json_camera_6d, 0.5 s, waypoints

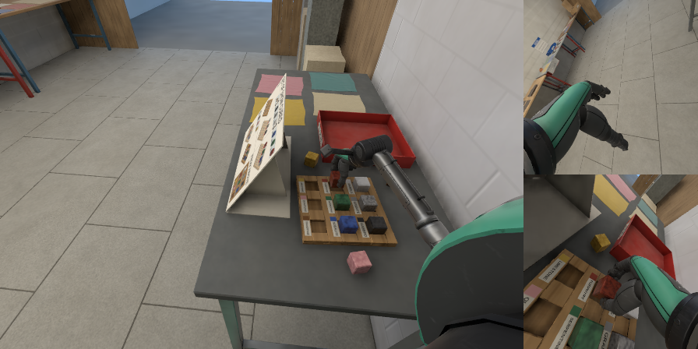R 243 10 775, -2 73 68, 2 -68 73, 34, tips 15 18 124, 24 67 126, 7 67 125, -10 43 56, -22 42 51. L -581 95 237, -1 72 69, 42 63 -65, 96, tips 15 12 123, 21 -106 124, 4 -106 125, -13 -107 122, -28 -104 102. Base. Head -25 42. Camera 593, 1 -72 -69
{"right": {"position": [0.243, 0.010, 0.775], "rotation": [-1.000, -0.029, 0.002, 0.021, -0.682, 0.731], "gripper": 0.034, "thumb": [0.015, 0.018, 0.124], "index": [0.024, 0.067, 0.126], "middle": [0.007, 0.067, 0.125], "ring": [-0.010, 0.043, 0.056], "little": [-0.022, 0.042, 0.051]}, "left": {"position": [-0.581, 0.095, 0.237], "rotation": [0.907, -0.283, 0.313, 0.421, 0.631, -0.651], "gripper": 0.096, "thumb": [0.015, 0.012, 0.123], "index": [0.021, -0.106, 0.124], "middle": [0.004, -0.106, 0.125], "ring": [-0.013, -0.107, 0.122], "little": [-0.028, -0.104, 0.102]}, "base": [0.000, 0.000, 0.000], "head": [-0.437, 0.733]}

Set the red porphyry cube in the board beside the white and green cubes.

{"right": {"position": [0.244, 0.018, 0.780], "rotation": [-0.999, -0.050, -0.007, 0.030, -0.690, 0.723], "gripper": 0.020, "thumb": [0.018, 0.048, 0.115], "index": [0.022, 0.051, 0.121], "middle": [0.006, 0.054, 0.120], "ring": [-0.010, 0.043, 0.056], "little": [-0.022, 0.041, 0.051]}, "left": {"position": [-0.581, 0.095, 0.237], "rotation": [0.907, -0.283, 0.313, 0.422, 0.631, -0.651], "gripper": 0.096, "thumb": [0.015, 0.012, 0.123], "index": [0.021, -0.106, 0.124], "middle": [0.004, -0.106, 0.125], "ring": [-0.013, -0.107, 0.122], "little": [-0.028, -0.104, 0.102]}, "base": [0.000, 0.000, 0.000], "head": [-0.437, 0.733]}
